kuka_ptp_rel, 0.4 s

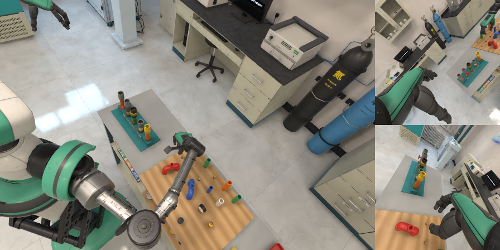R joints 82 116 -81 109 121 -61 -45, 323 -496 224, -1 2 -100, 86 51 0, 37, tips 15 21 124, 24 73 125, 6 73 125, -10 41 66, -21 39 60. L joints 103 23 -33 71 80 -114 -3, 480 133 565, 0 0 -100, -62 78 0, 96, tips 15 12 123, 21 -106 124, 4 -106 125, -13 -107 122, -28 -104 102. Torso joints 331. Base. Camera -155 -541 1111, 57 4 -82, 27 -95 15

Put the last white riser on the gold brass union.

R: PTP_REL {A1 -0.88, A2 5.98, A3 -6.19, A4 -6.73, A5 0.56, A6 7.22, A7 -0.05}
R: GRIP(37.2)
